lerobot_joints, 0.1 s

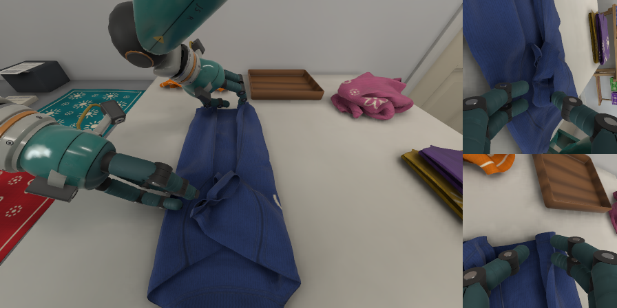R joints 96 -4 -113 43 -112 80 -11, 585 -1 845, 54 -53 -66, -17 -83 53, 24, tips 0 -21 145, 12 20 147, -12 20 147. L joints 63 70 -90 123 -72 16 -73, 311 71 847, 1 -79 -61, -31 -59 75, 26, tips 0 22 145, 12 -21 147, -12 -21 146. Torso joints 487. Base. Head 0 45. Camera 189 0 1046, 71 0 -71, 0 -100 0
{"right_j1.pos": 96.2, "right_j2.pos": -4.4, "right_j3.pos": -113.4, "right_j4.pos": 43.0, "right_j5.pos": -111.6, "right_j6.pos": 80.2, "right_j7.pos": -11.3, "right_grip.pos": 19, "right_thumb_x.pos": 0.0, "right_thumb_y.pos": -21.2, "right_thumb_z.pos": 145.5, "right_index_x.pos": 11.5, "right_index_y.pos": 20.2, "right_index_z.pos": 146.6, "right_middle_x.pos": -11.5, "right_middle_y.pos": 20.2, "right_middle_z.pos": 146.9, "left_j1.pos": 62.5, "left_j2.pos": 69.6, "left_j3.pos": -90.0, "left_j4.pos": 122.9, "left_j5.pos": -71.7, "left_j6.pos": 16.4, "left_j7.pos": -72.9, "left_grip.pos": 21, "left_thumb_x.pos": 0.0, "left_thumb_y.pos": 22.3, "left_thumb_z.pos": 145.5, "left_index_x.pos": 11.5, "left_index_y.pos": -20.6, "left_index_z.pos": 146.7, "left_middle_x.pos": -11.5, "left_middle_y.pos": -20.8, "left_middle_z.pos": 146.3, "t1.pos": 486.7, "forward.pos": 0.0, "left.pos": 0.0, "turn_left.pos": 0.0, "pan.pos": 0.0, "tilt.pos": 45.1}

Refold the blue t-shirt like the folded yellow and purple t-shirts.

{"right_j1.pos": 97.5, "right_j2.pos": -1.9, "right_j3.pos": -111.9, "right_j4.pos": 46.9, "right_j5.pos": -110.9, "right_j6.pos": 79.9, "right_j7.pos": -8.7, "right_grip.pos": 19, "right_thumb_x.pos": 0.0, "right_thumb_y.pos": -21.3, "right_thumb_z.pos": 145.5, "right_index_x.pos": 11.5, "right_index_y.pos": 20.8, "right_index_z.pos": 146.6, "right_middle_x.pos": -11.5, "right_middle_y.pos": 20.3, "right_middle_z.pos": 146.9, "left_j1.pos": 70.0, "left_j2.pos": 70.3, "left_j3.pos": -96.7, "left_j4.pos": 125.2, "left_j5.pos": -77.8, "left_j6.pos": 14.5, "left_j7.pos": -62.7, "left_grip.pos": 22, "left_thumb_x.pos": 0.0, "left_thumb_y.pos": 23.2, "left_thumb_z.pos": 145.5, "left_index_x.pos": 11.5, "left_index_y.pos": -21.7, "left_index_z.pos": 146.7, "left_middle_x.pos": -11.5, "left_middle_y.pos": -22.3, "left_middle_z.pos": 146.3, "t1.pos": 487.2, "forward.pos": 0.1, "left.pos": 0.0, "turn_left.pos": 0.0, "pan.pos": 0.0, "tilt.pos": 45.1}
